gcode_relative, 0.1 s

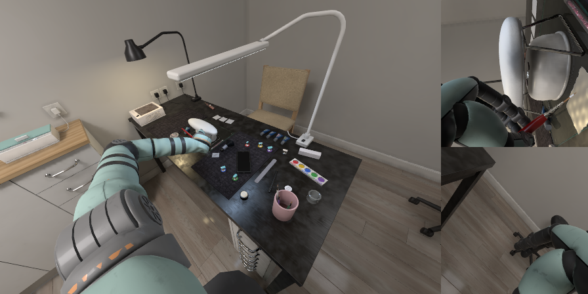R 446 -230 138, 0 0 -100, 100 0 0, 81, tips 13 -10 103, 18 89 104, 3 90 105. L 445 664 93, -16 77 -62, -89 -38 -25, 5, tips 13 -29 105, 20 -46 106, 6 -48 106. Base. Head 46 35. Camera 142 65 586, 46 59 -66, 71 -69 -12

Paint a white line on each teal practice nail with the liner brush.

T2 G91 G1 X0.3 Y8.6 Z-6.0 A0.1 B-0.1 C-0.2 S0.0
